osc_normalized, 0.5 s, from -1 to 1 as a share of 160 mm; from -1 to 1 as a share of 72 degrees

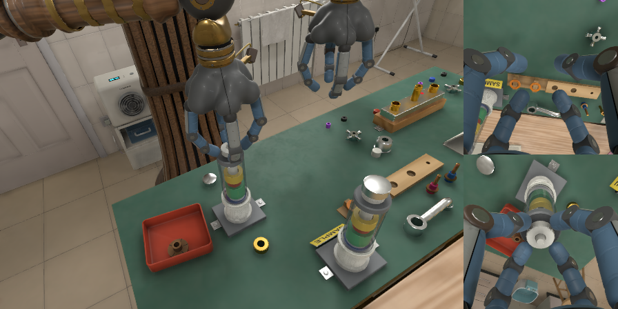R 720 8 235, 0 1 -100, 100 -8 0, 39, tips 0 -29 178, 29 0 179, 0 29 178, -29 0 178. L 631 293 257, 0 0 -100, -92 39 0, 52, tips 0 36 179, 36 0 179, 0 -35 179, -36 0 179. Base. Camera 1146 -83 601, -73 16 -67, 30 95 -10

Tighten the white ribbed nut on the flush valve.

[0.003, -0.002, 0.000, -0.002, -0.004, 0.702, 0.58, 0.000, -0.007, 0.001, 0.000, 0.000, 0.000, 0.000, 0.000, 0.000, 0.000, 0.000, 0.000, 0.000, 0.000, 0.000, 0.000, 0.000, 0.000, 0.47, 0.000, 0.000, 0.000, 0.000, 0.000, 0.000, 0.000, 0.000, 0.000, 0.000, 0.000, 0.000, 0.000, 0.000, 0.000]
